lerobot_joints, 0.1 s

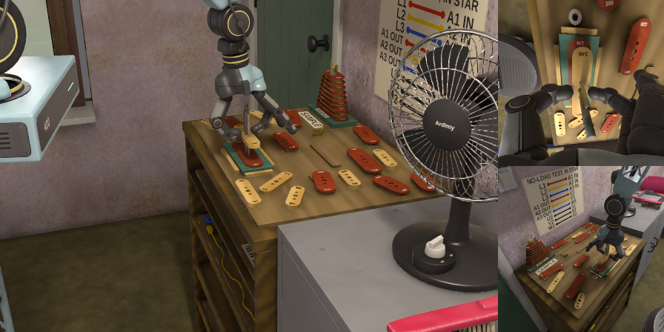R joints -49 42 -12 119 17 15 11, 527 361 79, 12 2 -99, 97 23 12, 23, tips 0 -25 157, 30 100 174, 0 22 160, -30 106 172. Torso joints 645. Camera 443 -1026 642, 6 90 -42, 100 -7 -1
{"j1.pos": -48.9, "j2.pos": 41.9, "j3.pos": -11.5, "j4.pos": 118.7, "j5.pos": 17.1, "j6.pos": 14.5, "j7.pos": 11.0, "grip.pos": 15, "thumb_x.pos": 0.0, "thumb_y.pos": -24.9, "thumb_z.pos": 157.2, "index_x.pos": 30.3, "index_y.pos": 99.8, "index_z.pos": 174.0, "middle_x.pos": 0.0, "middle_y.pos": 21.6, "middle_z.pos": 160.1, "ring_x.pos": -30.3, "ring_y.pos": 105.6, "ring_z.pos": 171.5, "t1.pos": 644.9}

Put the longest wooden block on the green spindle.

{"j1.pos": -47.8, "j2.pos": 43.8, "j3.pos": -10.3, "j4.pos": 118.4, "j5.pos": 17.4, "j6.pos": 12.5, "j7.pos": 10.6, "grip.pos": 5, "thumb_x.pos": 0.0, "thumb_y.pos": -22.1, "thumb_z.pos": 156.1, "index_x.pos": 30.3, "index_y.pos": 99.8, "index_z.pos": 174.0, "middle_x.pos": 0.0, "middle_y.pos": 17.6, "middle_z.pos": 158.4, "ring_x.pos": -30.3, "ring_y.pos": 105.5, "ring_z.pos": 171.6, "t1.pos": 645.0}
